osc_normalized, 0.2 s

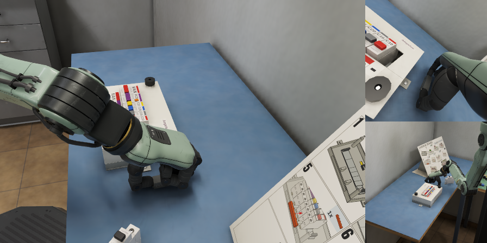R 135 -538 5, 3 1 -100, 72 -69 2, 27, tips 22 25 129, 22 86 131, 8 55 76, -13 52 68. Base. Camera -196 -732 451, 71 35 -61, 46 -89 3

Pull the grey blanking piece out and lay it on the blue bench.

[-0.001, 0.002, 0.004, 0.000, 0.000, 0.000, 0.49, -0.001, -0.008, -0.002, -0.001, 0.011, -0.001, 0.000, 0.000, 0.000, 0.000, 0.000, 0.000, 0.000, 0.000, 0.000]
